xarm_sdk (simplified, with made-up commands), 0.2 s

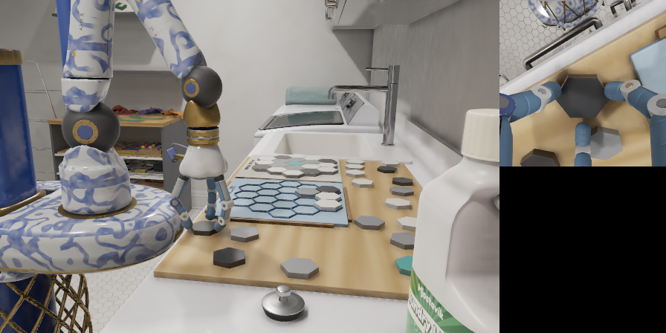R 314 -53 36, 0 0 -100, 86 51 1, 51, tips 0 -33 147, 29 17 147, -29 17 147. Base. Camera 526 -784 328, -16 96 -24, 99 17 0
arm.set_servo_cartesian([314.3, -53.4, 35.7, 179.7, 0.0, 120.4])
arm.set_gripper_position(304)
arm.move_thumb(0.0, -33.5, 146.9)
arm.move_index(28.9, 16.8, 146.7)
arm.move_middle(-28.8, 16.9, 146.9)
base.move(0.0, 0.0, 0.0)

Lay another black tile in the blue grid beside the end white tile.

arm.set_servo_cartesian([314.1, -52.3, 30.5, 179.6, 0.0, 120.4])
arm.set_gripper_position(248)
arm.move_thumb(0.0, -27.5, 146.9)
arm.move_index(24.9, 13.8, 146.7)
arm.move_middle(-23.8, 13.9, 146.9)
base.move(0.2, 0.0, 0.0)
